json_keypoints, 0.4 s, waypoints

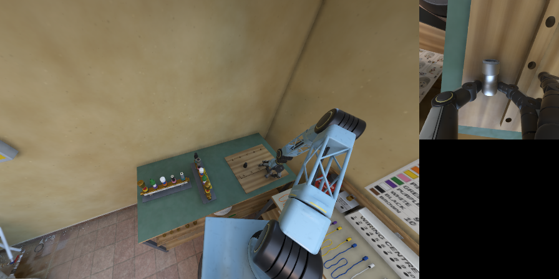R 651 -283 35, 4 2 -100, 81 59 4, 29, tips 0 -26 176, 30 107 170, 0 26 178, -30 114 166. Base. Head 3 47. Camera 20 207 1103, 68 4 -73, 5 -100 0
{"arm": {"points": [646.4, -285.8, 154.8, 631.0, -297.7, 33.9, 670.2, -269.2, 35.9], "thumb": [0.0, -26.1, 175.9], "index": [30.3, 106.9, 169.6], "middle": [0.0, 25.8, 177.6], "ring": [-30.3, 113.6, 166.4]}, "base": [0.0, 0.0, 0.000], "head": [0.054, 0.820]}

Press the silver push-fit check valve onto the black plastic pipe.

{"arm": {"points": [642.6, -281.0, 167.4, 633.7, -288.3, 46.7, 661.0, -268.5, 48.3], "thumb": [0.0, -22.1, 174.4], "index": [30.3, 105.2, 171.0], "middle": [0.0, 20.6, 176.2], "ring": [-30.3, 115.0, 165.7]}, "base": [0.0, 0.1, 0.000]}
